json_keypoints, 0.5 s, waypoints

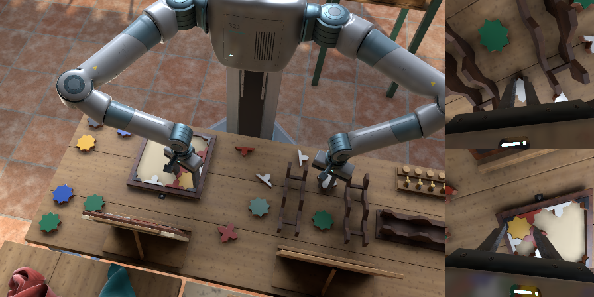R 469 -169 54, 0 0 -100, -43 -90 0, 77. L 404 321 30, 0 -1 -100, -32 -95 0, 21. Base. Camera 1169 98 1429, -52 -10 -85, -17 98 -1
{"right": {"points": [468.5, -169.3, 173.8, 489.7, -125.8, 53.9, 447.7, -212.7, 53.8]}, "left": {"points": [404.1, 322.1, 150.2, 397.7, 302.1, 30.3, 410.9, 340.8, 30.1]}, "base": [0.0, 0.0, 0.000]}

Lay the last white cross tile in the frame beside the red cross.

{"right": {"points": [507.8, -244.5, 195.9, 540.6, -203.8, 76.0, 475.4, -285.5, 75.9]}, "left": {"points": [406.8, 267.5, 245.9, 405.2, 251.8, 125.9, 407.8, 282.3, 125.8]}}
